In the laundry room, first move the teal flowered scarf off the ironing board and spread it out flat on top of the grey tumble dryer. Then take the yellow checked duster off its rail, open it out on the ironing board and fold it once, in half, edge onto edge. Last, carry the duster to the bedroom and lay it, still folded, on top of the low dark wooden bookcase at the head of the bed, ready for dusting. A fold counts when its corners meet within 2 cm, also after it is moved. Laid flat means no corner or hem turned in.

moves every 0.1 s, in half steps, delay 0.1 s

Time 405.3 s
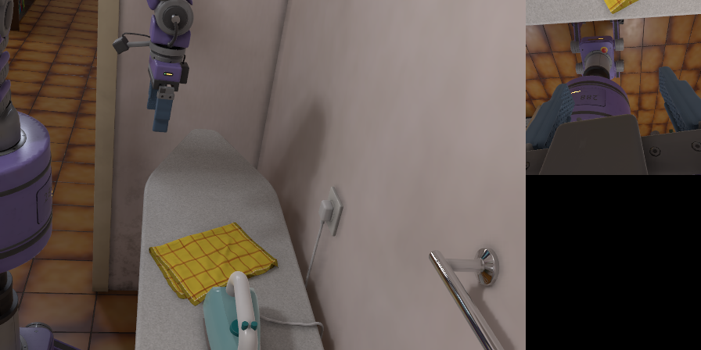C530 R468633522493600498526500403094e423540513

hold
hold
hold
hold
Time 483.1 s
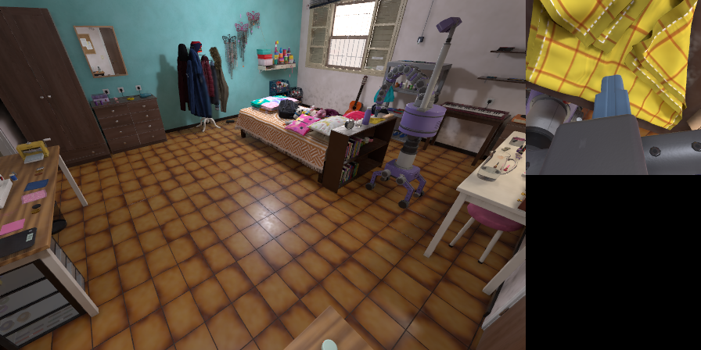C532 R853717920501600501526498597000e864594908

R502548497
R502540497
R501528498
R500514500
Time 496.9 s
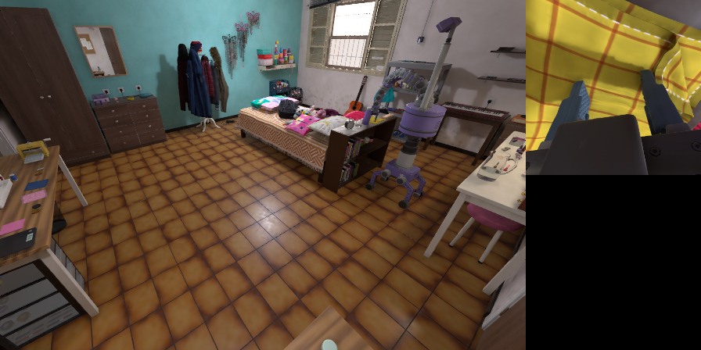C532 R844729919498600500404498528062e860608907

R488498505
R487498502500500500518
R486498501
R487498502
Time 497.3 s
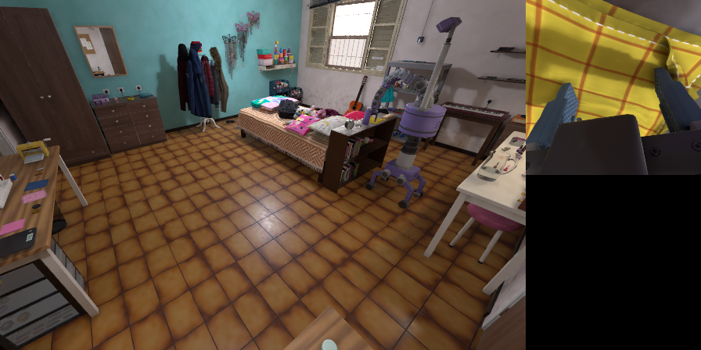C532 R841729920498600500404498528089e857609906

R492496502
hold
R502496501
hold
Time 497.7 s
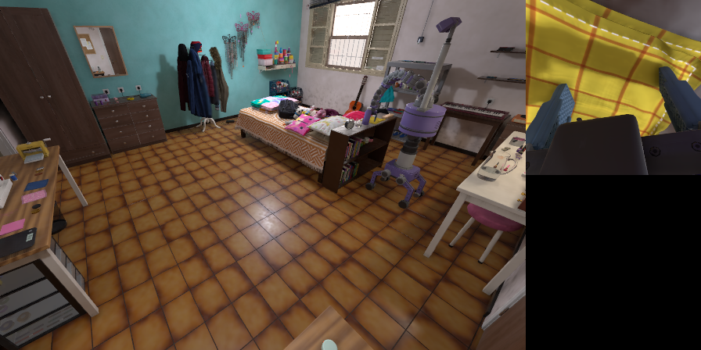C532 R839729920499600500404499528094e856609905

hold
R501496498
R501496498500500500487
R500492500502500501500
R498486499501498503474
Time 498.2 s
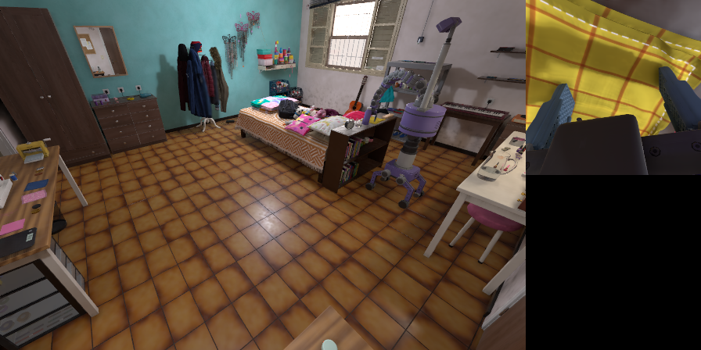C532 R839729920498600500404498528089e856609906

R496482500501498503500
R493486500500500500478
R490492501500500500500
R490496501500500500481
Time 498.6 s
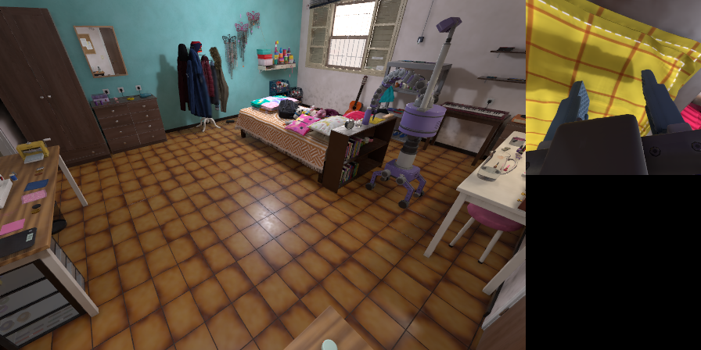C532 R837726921497600501404497528054e856607905

R490496501
R490496501500500500482
R490496501
R492496502500500500482
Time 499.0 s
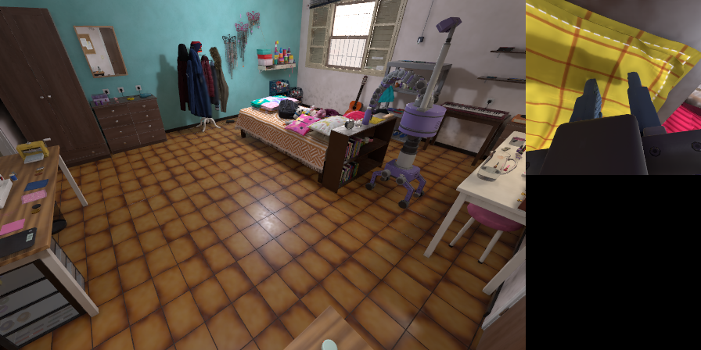C532 R835726921497600501404497527027e854607905

R492496502
R490498501500500500482
R488500500
R490502501
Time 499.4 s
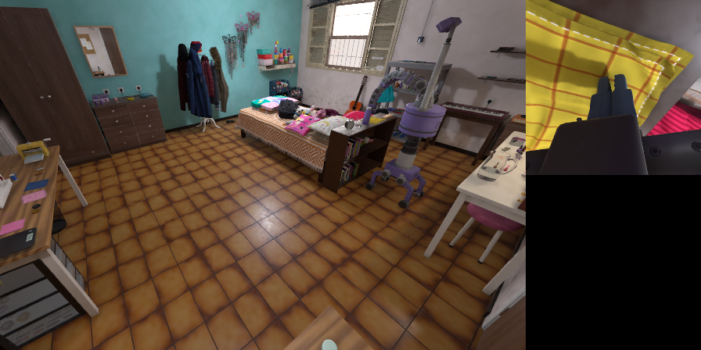C532 R832726922498600501404498528000e851608904

R492502502
R494504503
hold
R499498502
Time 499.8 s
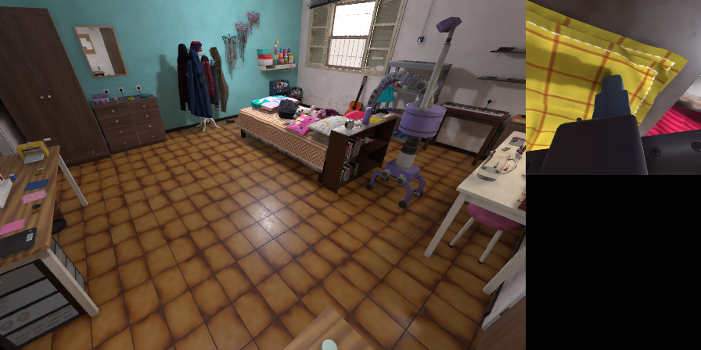C532 R830728923498600501404498528000e849609903

hold
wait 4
R504496500
hold
hold
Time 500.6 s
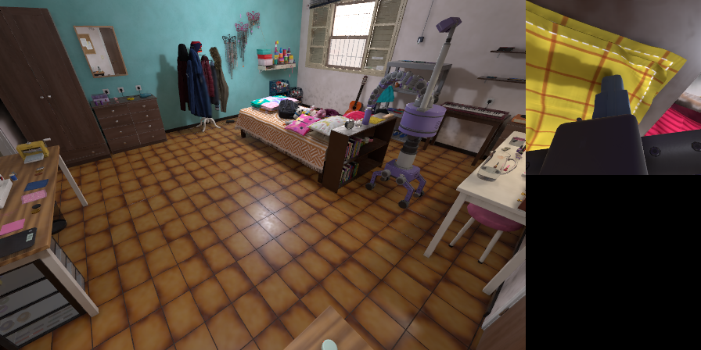C532 R830728923498600501404498527000e849610903

hold
R503500499
R503502499499502497500
hold
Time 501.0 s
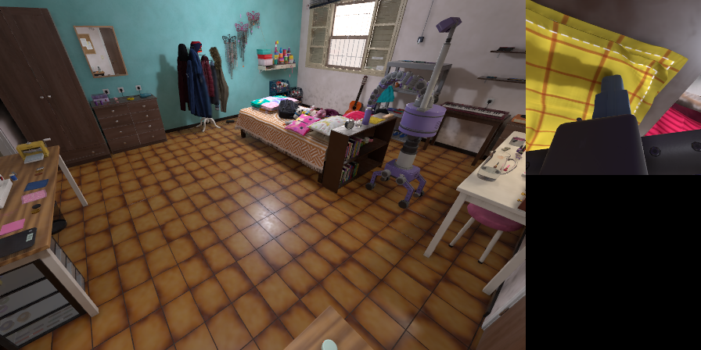C532 R831728923498600501404498528000e849610903

R501500498499500497500
R504502498
R504502498
hold
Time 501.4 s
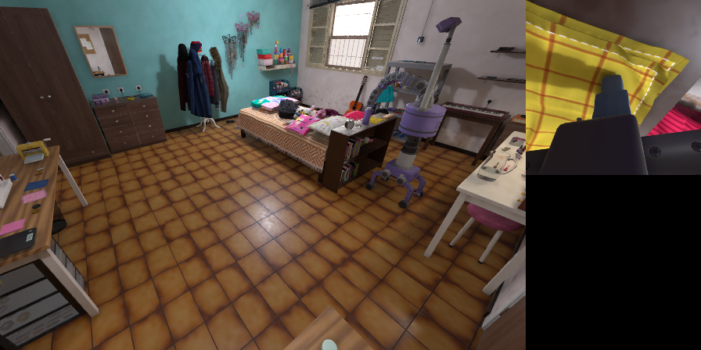C532 R830729923500600500404500528000e847611903

R504498498
R504500498
R503500499
hold
R503498499
